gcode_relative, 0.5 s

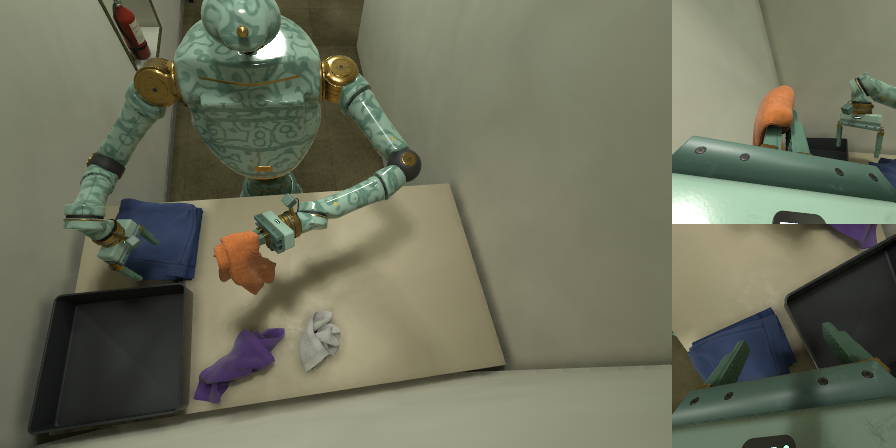R 447 -336 241, 19 28 -94, 96 -27 11, 101. L 521 -52 466, 41 -88 24, -76 -47 -45, 7. Base. Camera 807 67 1186, -40 14 -90, 13 99 10

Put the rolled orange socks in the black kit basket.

T2 G91 G1 X-0.1 Y-0.5 Z-6.7 A10.2 B-16.3 C1.7 S4.5
